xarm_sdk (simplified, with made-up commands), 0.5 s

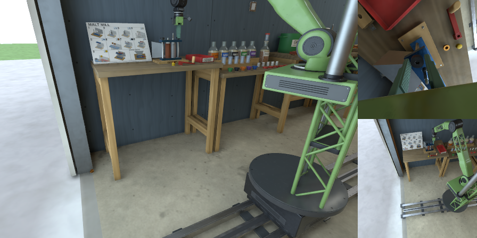R 946 7 966, 0 0 -100, -83 56 0, 33. Base. Camera -192 1126 1018, 65 -65 -40, -70 -71 1
arm.set_servo_cartesian([946.1, 6.9, 966.5, -180.0, 0.3, -124.0])
arm.set_gripper_position(271)
base.move(0.0, 0.0, 0.0)

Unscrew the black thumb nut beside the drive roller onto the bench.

arm.set_servo_cartesian([946.2, 7.2, 966.4, -180.0, 0.4, -163.9])
